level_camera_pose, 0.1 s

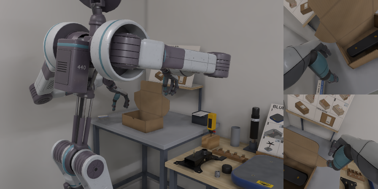R 174 380 1881, -13 98 17, 74 -2 67, 19, tips 22 39 152, 30 78 154, 6 80 154. L -155 523 2061, -6 99 9, -73 2 -68, 92, tips 21 -1 153, 30 -113 155, 6 -113 155. Base. Camera 637, 0 21 98, 100 0 0
R543595720487598517574498567019t500500500i500500500m500500500 L461631765494599509427502432092t500500500i500500500m500500500 B500500500

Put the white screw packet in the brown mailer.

R543595720487598517574498567026t500496501i500504501m500502500 L450632771491599511421500438091t500499500m500499500
